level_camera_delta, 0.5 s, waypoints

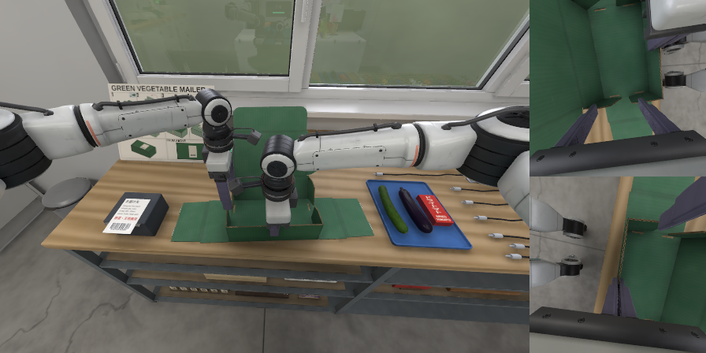R 25 477 270, 0 100 1, -2 -1 100, 3. L -105 437 375, 0 100 -1, 2 -1 -100, 95. Base. Head 0 45. Camera 540, 0 71 71, 100 0 0

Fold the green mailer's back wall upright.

R500512499499502500497 L500521465499500500499 B500500500 E501500
